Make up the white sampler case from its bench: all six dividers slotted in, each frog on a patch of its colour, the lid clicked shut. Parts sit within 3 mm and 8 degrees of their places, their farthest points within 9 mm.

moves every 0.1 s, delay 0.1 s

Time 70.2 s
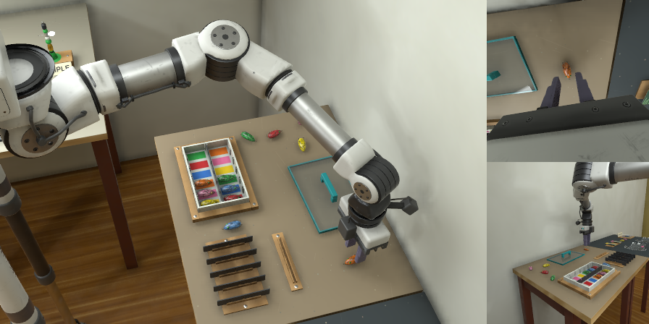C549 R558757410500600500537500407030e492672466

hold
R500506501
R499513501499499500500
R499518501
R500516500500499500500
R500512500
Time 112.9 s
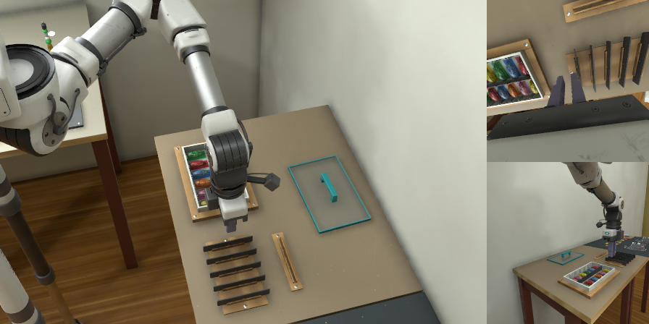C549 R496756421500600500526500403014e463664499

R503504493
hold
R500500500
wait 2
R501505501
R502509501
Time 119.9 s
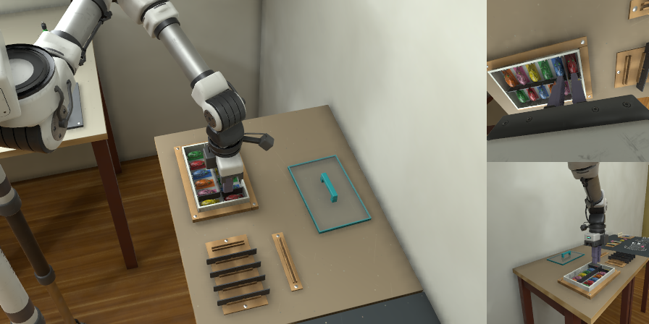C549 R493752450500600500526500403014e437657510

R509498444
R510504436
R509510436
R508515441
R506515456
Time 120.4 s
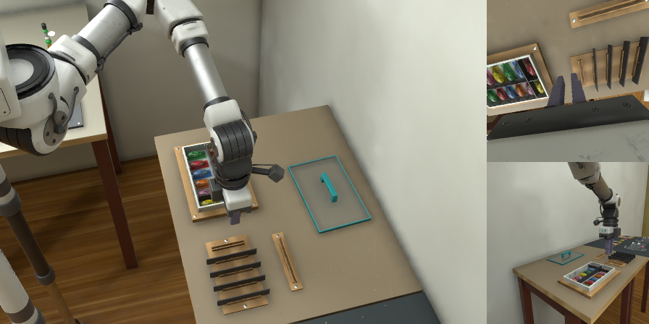C549 R497753421500600499526499403014e465663497

R504511474
R502505489
R501502497
hold
hold
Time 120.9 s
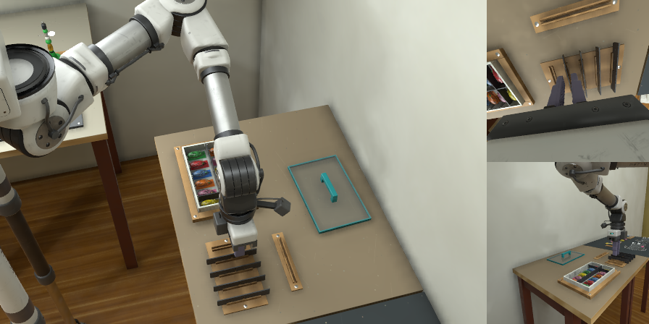C549 R499757411500600499526499403014e471666493

hold
R500504500
R500509500
R500511500
R499508501
R500504500
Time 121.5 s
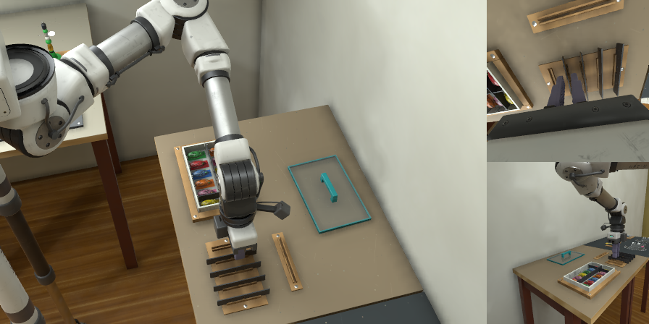C549 R499760412500600499526499403014e472668492

hold
hold
R500500500500501500486
hold
hold
hold
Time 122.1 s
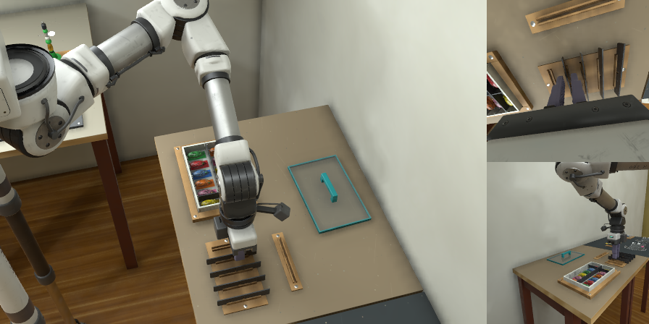C549 R499761411500600499525499403007e472668492

hold
hold
hold
hold
R500493500
R499484502
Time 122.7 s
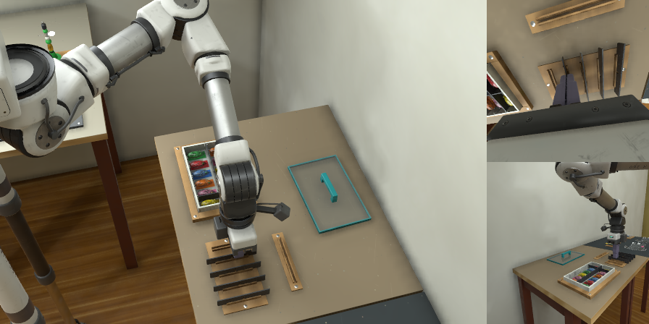C549 R499761411500600499525499403001e472668492

R498478508e489488508
R497478517e480488516
R494486537500499502500
R491495555499499503500
R489500568499500503500
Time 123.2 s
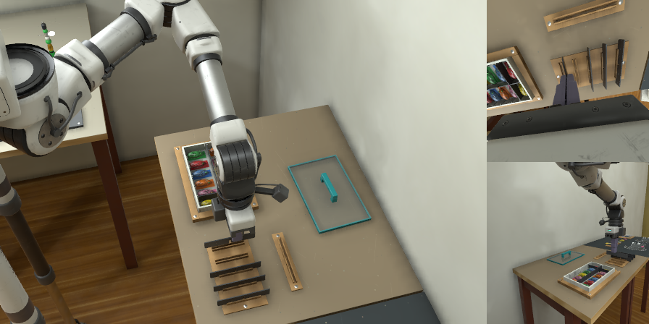C549 R497752422499600499525499403001e458662502

R488500572499500502500
R487502570500500503500
R489504563500500503500
R493505545
R496504526500500501500
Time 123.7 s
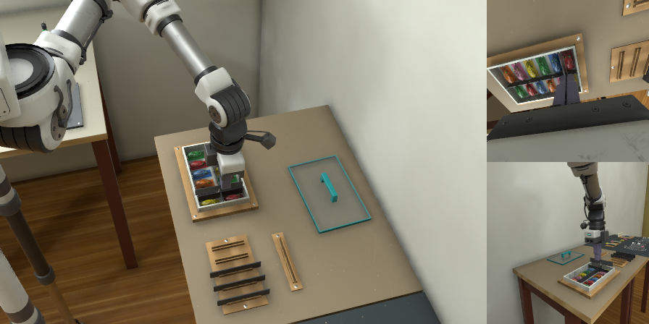C549 R491753455495600497525499403001e431658512

R498502510
R499501503
hold
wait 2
R501501499
hold
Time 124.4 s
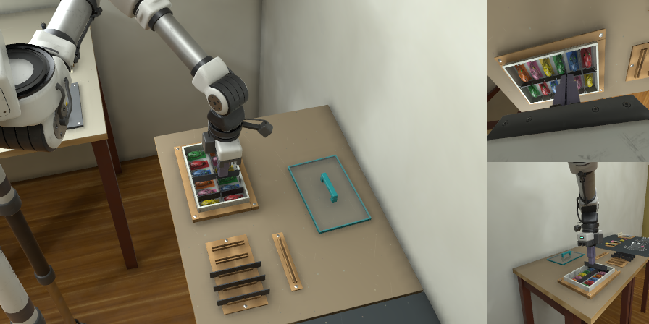C549 R490754459494600497525499403001e429658512

R501503500
R501504500
R501504500
R502504500
R502504501501499499500
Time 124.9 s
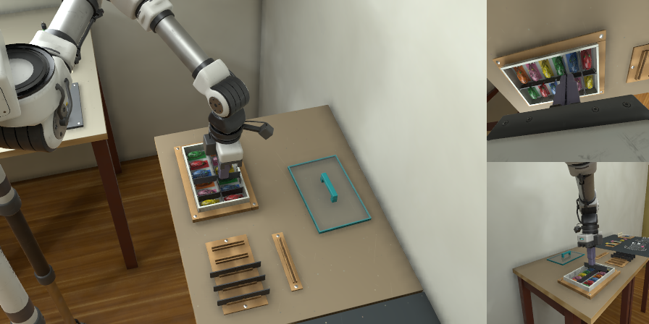C549 R491755459494600497525499403001e430659513

R501504500501499498500
R500504500501500497500
R500506500500500497500
R500507500500500497500
R500507500501500497500
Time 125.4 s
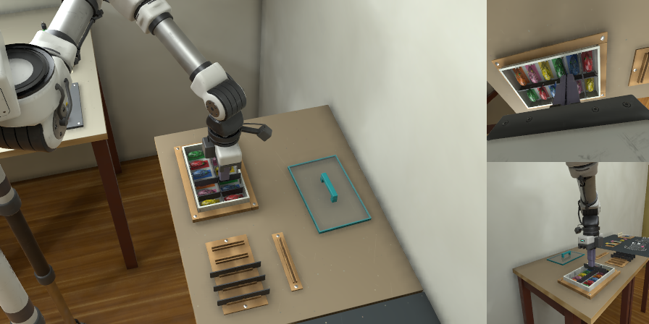C549 R491757459498600498526499403001e429660513

R500507500
R500507500
R500508500
R500508500
R500508500
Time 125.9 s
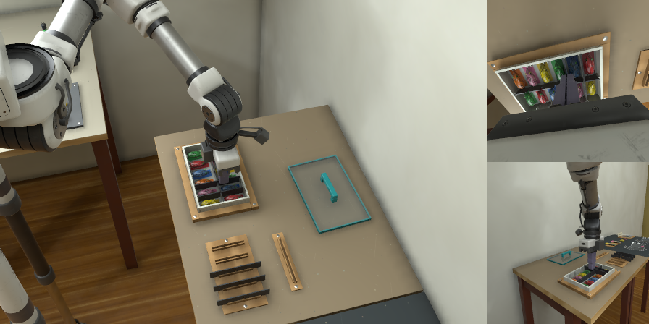C549 R491760459500600499526499403001e429662513

R500506500
R500500500
hold
hold
hold
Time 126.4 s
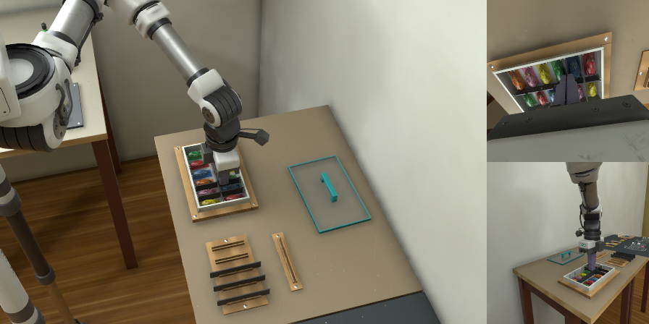C549 R491761459500600499526499403001e429662513

hold
hold
R500500500500500500513
hold
hold
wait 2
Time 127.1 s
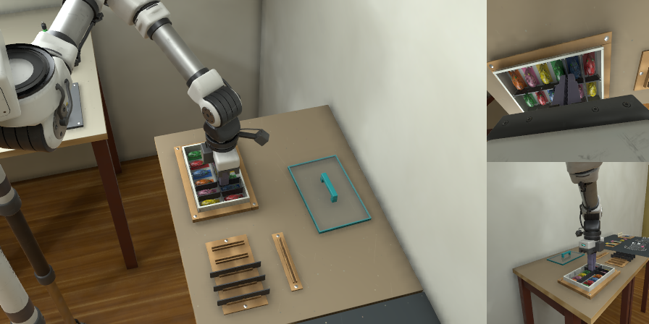C549 R491761459500600499526499403014e429661513

hold
hold
R500496500
R500490500
R501481497
R501473491
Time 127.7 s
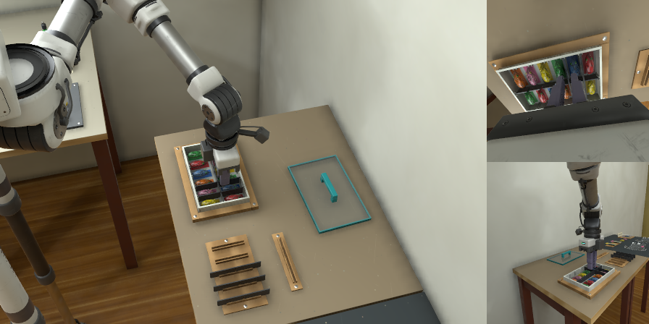C549 R491757459500600499526499403014e428659513

R504476477
R507487460
R510497444
R511500435
R512501431
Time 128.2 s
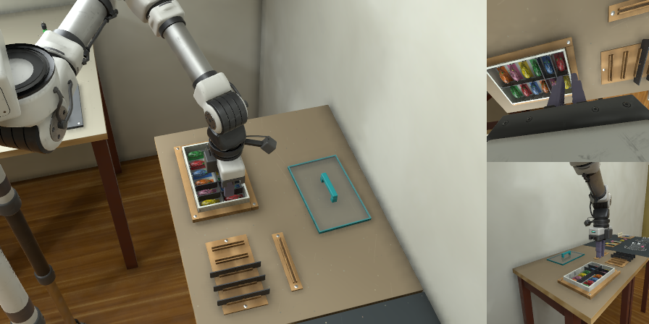C549 R495750438500600499526500403014e446657507

R512503431500500499500
R512508434
R511514439
R508516453499501500500
R505512472
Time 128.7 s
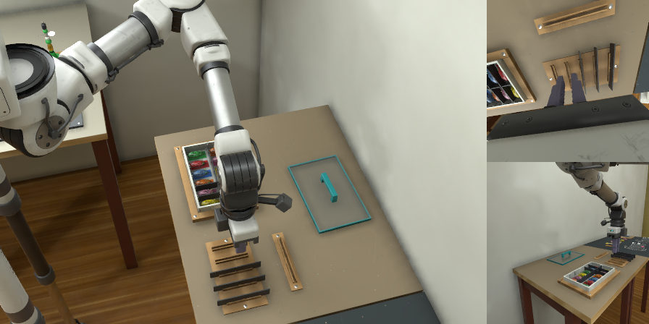C549 R500755407500600500525500403014e475665489

R502506488
hold
R500501499
hold
hold
R500504500
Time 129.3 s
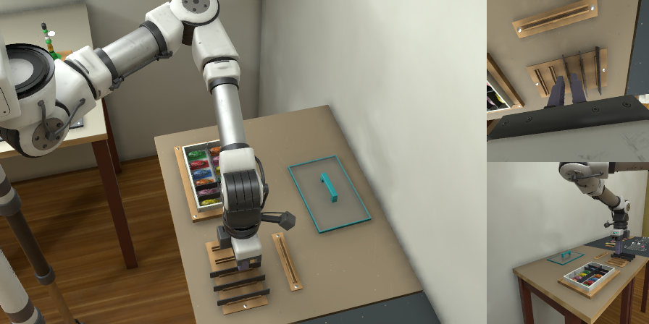C549 R501757404500600499525499403014e478667486

R500508500500499500500
R500510500
R500509501
hold
hold
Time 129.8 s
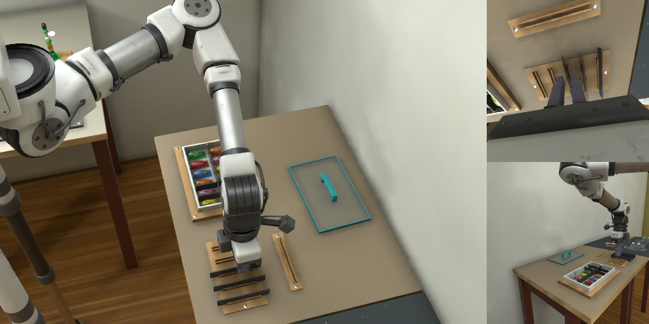C549 R501761404500600499526499403014e478669486

hold
R500500500500500500486
hold
hold
hold
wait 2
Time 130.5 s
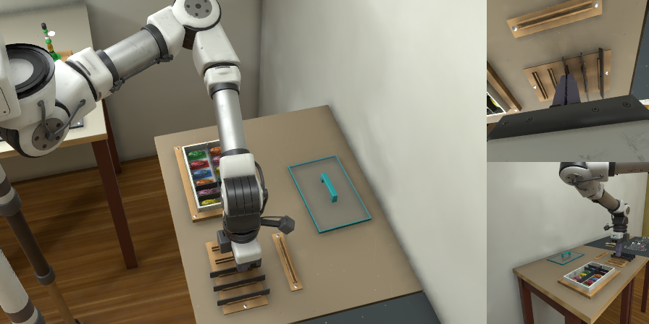C549 R501761404500600499526499403001e478669486

hold
hold
R500494500e498500503
R500488500
R499480503
R498477509
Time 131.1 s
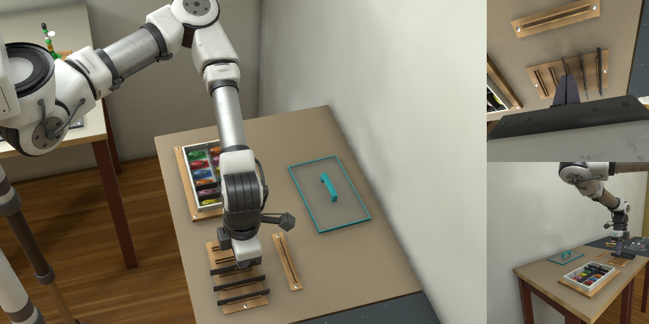C549 R500756404500600499526499403001e477667487

R496482525500500501500
R492492541
R489499554500500502500
R488501561499500502500
R488501564499500502500
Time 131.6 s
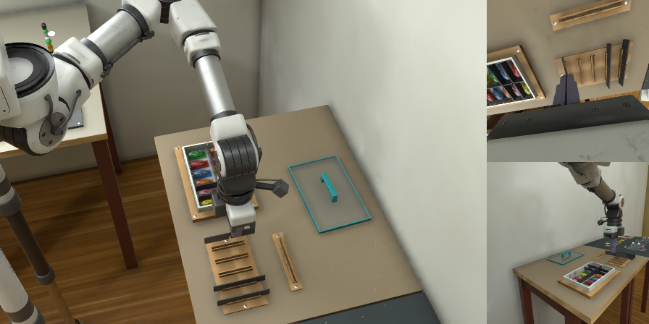C549 R497752425498600498526499403001e459661501

R488500566500500502500
R487500565500500502500
R488501564500500502500e445494517
R489503559500500502500e451498513
R491504550500500502500
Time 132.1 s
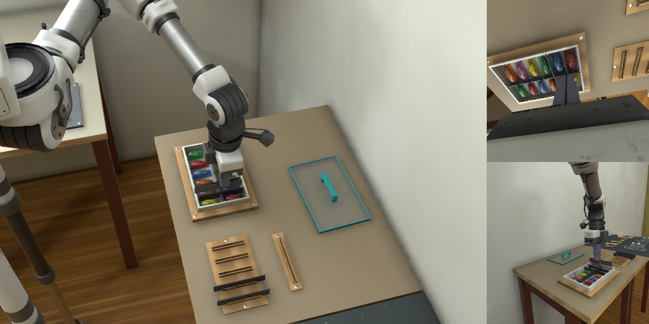C549 R490752457495600497526499403001e430657512

R493504534
R496503519
R498502507
hold
R501500500
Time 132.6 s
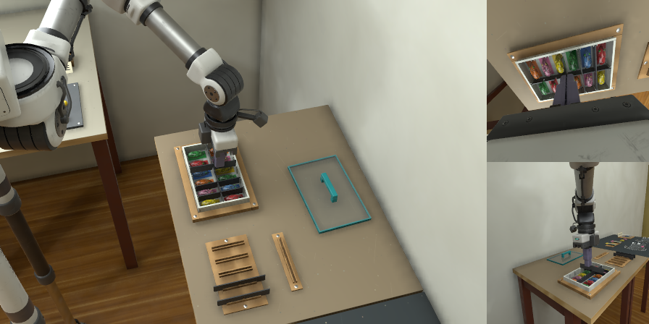C549 R488754467494600497526499403001e423657513

hold
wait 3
R500501500
R501502500
R501504500
R501504500
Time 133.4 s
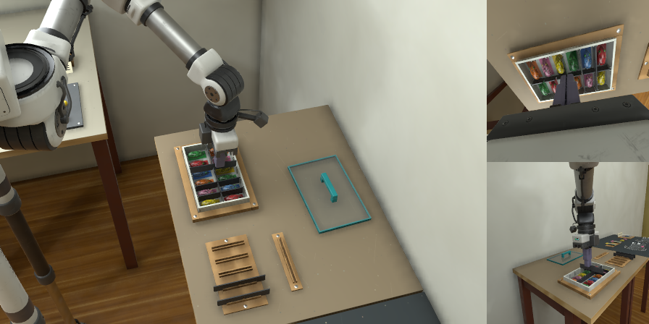C549 R489754467494600498526499403001e423657513

R501504500
R502504501
R501504500500500499500
R500504500501500498500
R500505500501500497500
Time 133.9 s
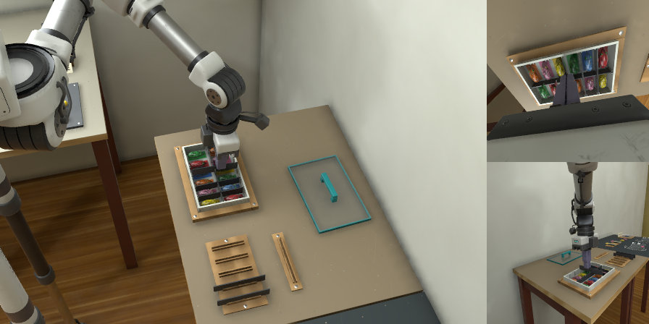C549 R489756467495600498526499403001e423659514

R499506500501500497500
R499507500500500497500
R499507500500500498500
R500508500500500499500
R500508500
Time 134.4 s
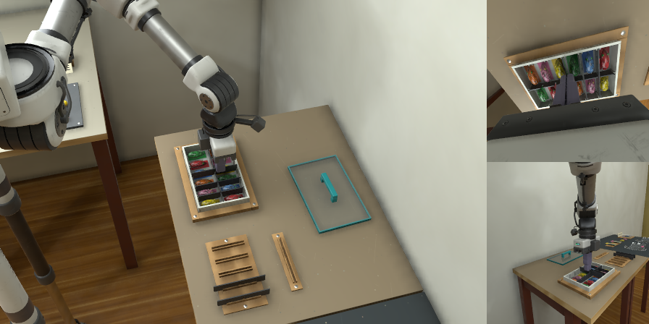C549 R489759467500600499526499403001e422660514

R500508500
R500507500
R500507500
hold
R500501500
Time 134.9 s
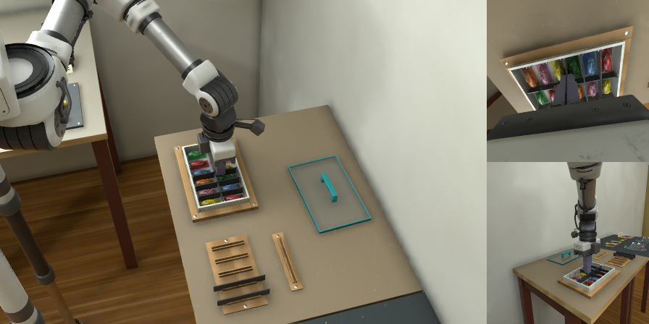C549 R489761467500600499526499403001e423661514

R500501500500500500500
hold
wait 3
R500501500500500500513
hold
hold
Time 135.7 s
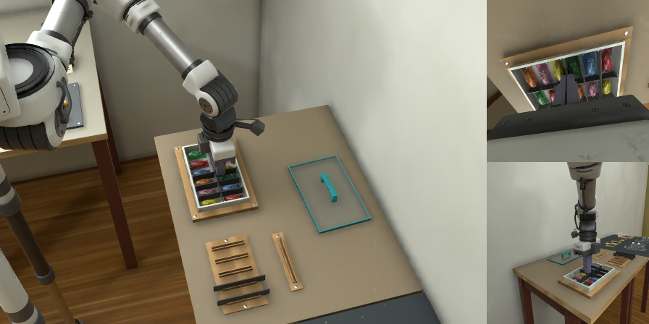C549 R489761467500600499526499403001e423661514

hold
R500499500
R500494500
R500488500
R501479496
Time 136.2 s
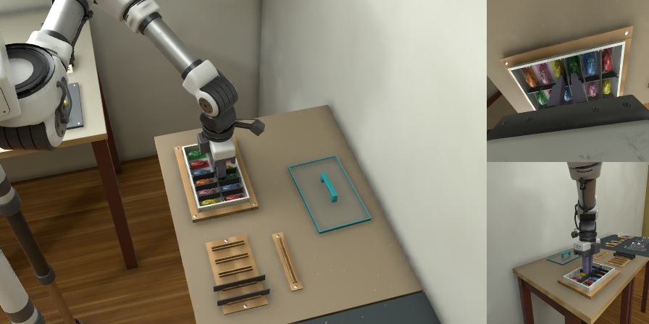C549 R489760467500600499526499403014e422660514

R501473490
R505477475
R508488457
R511497441
R513500433
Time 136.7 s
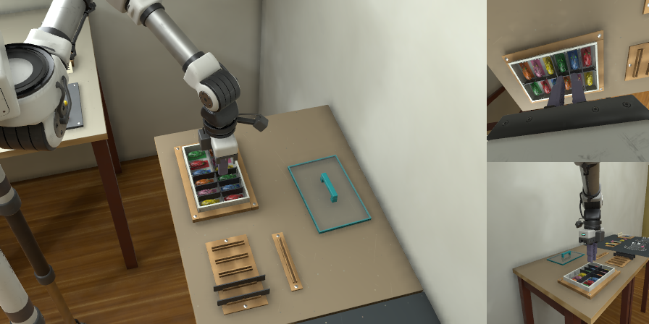C549 R491750454500600499526499403014e433656511

R514500430
R513500430
R513502430
R514504431
R513509434e557520456
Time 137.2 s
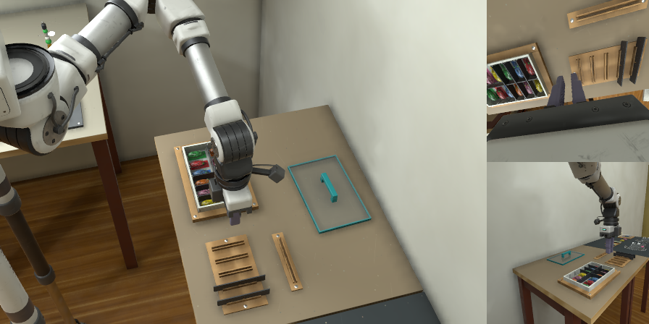C549 R498751419500600499526500403014e467661496

R512515439
R508516455
R505512473
R503505489
R501502497
